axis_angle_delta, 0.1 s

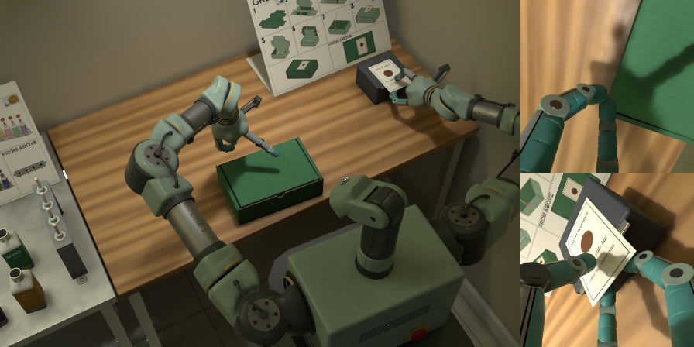R 641 -469 876, 86 6 -50, -50 -3 -87, 27, tips 0 -21 147, 18 11 147, -19 11 147. L 600 58 935, 18 -11 -98, -70 -71 -5, 74, tips 0 118 121, 8 -4 147, -7 -4 147. Base. Camera -450 381 2262, 56 -21 -80, -40 -92 -4

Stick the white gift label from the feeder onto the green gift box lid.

right position: 0.0 0.0 0.0; rotation: 0.95 0.32 -0.05 0.1; gripper: 1.7; thumb: 0.0 0.5 0.0; index: -0.5 -0.3 0.0; middle: 0.4 -0.3 0.0
left position: 0.0 0.0 0.0; rotation: -0.95 0.32 -0.05 0.1; gripper: 7.2; thumb: 0.0 0.0 0.0; index: -0.1 0.0 -0.1; middle: 0.1 0.0 0.0
base: 0.0 0.0 0.0
